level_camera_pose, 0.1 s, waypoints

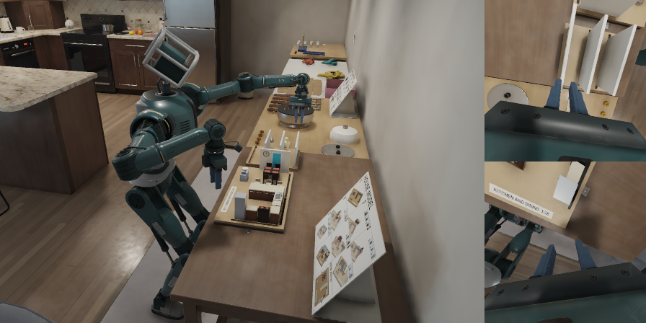R -87 667 1130, 0 100 1, 43 1 -90, 39. L 300 652 1738, -5 97 -25, -97 1 25, 16. Base. Camera 855, 1 46 89, 100 -1 0
R478667532500600501543501410039 L575663684495597475403501525016 B500500500

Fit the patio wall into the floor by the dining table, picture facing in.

R478667533500600500543500410039 L576667685494597475402500522016
